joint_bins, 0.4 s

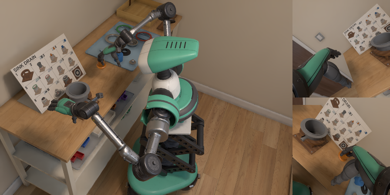R joints 4 134 46 131 -71 67 -108, 422 -132 216, -8 1 -100, 100 -5 -8, 96, tips 16 -12 123, 21 87 125, 3 114 124, -12 101 122, -28 105 102. L joints 116 91 -69 116 99 -61 6, 517 328 270, 32 -13 -94, -87 35 -34, 96, tips 15 12 123, 21 -106 124, 4 -106 125, -13 -107 122, -28 -104 102. Torso joints 138. Base. Camera 118 1066 1235, 4 -69 -72, -98 -15 10

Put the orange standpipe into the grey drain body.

97 143 148 100 139 105 71 255 128 128 128 128 128 128 128 128 128 128 128 128 128 128 128 128 128 128 128 128 128 128 255 128 128 128 128 128 128 128 128 128 128 128 128 128 128 128 128 128 128 128
